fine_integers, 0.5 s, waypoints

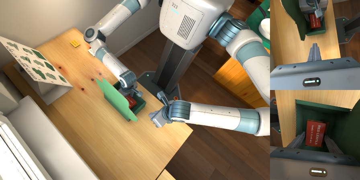R 507 0 34, 0 0 -100, 100 -2 0, 89. L 532 203 201, -1 -34 -94, -100 3 0, 0. Base. Camera 832 271 983, -39 -26 -88, -68 73 9
50692,-12,3359,22470,21927,-14,8932,53211,20313,20069,19991,-20565,3502,0,0,0,0

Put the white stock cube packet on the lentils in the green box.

50593,-239,7082,22469,21928,-13,8932,53212,20288,20078,20001,-20577,3487,0,-8,3,2
